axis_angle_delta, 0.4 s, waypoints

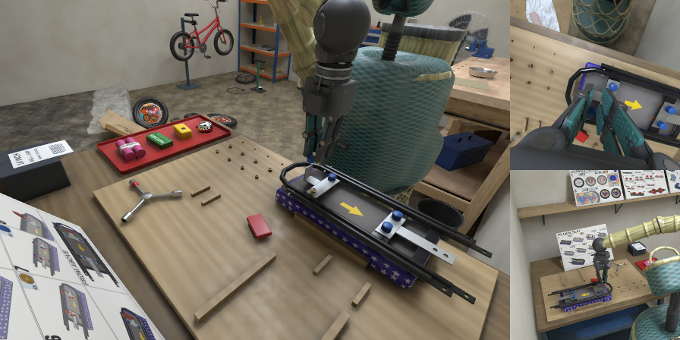R 550 143 143, -4 -1 -100, -8 100 -1, 16. Camera 978 428 415, -55 -62 -56, -77 64 5

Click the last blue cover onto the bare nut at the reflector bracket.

position: 3.0 3.4 -1.9; rotation: 0.63 -0.77 -0.02 0.4; gripper: 1.0
